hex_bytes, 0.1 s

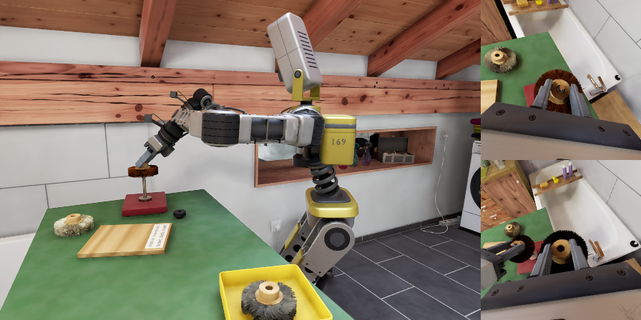R -302 135 1167, -74 64 -20, -26 0 96, 34. L -329 214 997, -70 70 15, 21 0 98, 35. Base. Camera 374, 0 20 98, 100 0 0

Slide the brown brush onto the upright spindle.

800800800800800800FFF74F7F68A7800800800FFF800800800
